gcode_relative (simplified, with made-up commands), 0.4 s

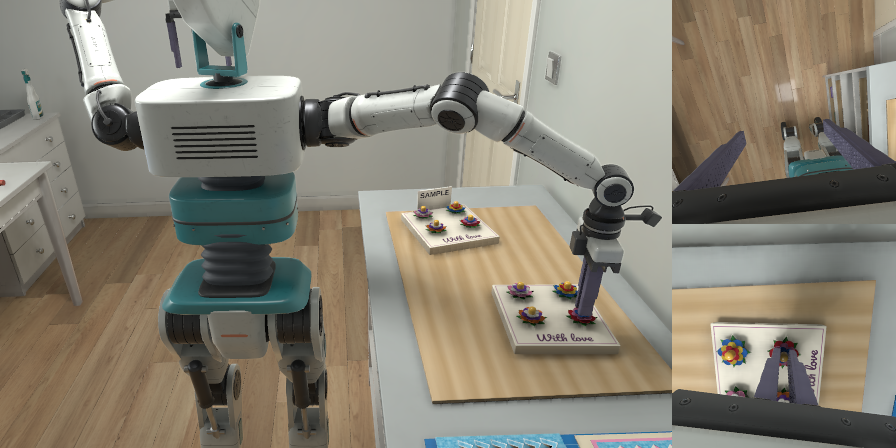R -209 -727 909, 0 0 -100, -99 13 0, 13. L 418 136 1280, 0 0 -100, 0 -100 0, 128. Base. Camera -1089 -287 1560, 89 4 -46, 3 -100 -3

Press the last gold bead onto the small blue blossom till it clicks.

T1 G91 G1 X-0.1 Y0.0 Z3.3 A0.0 B0.0 C0.0 S0.2
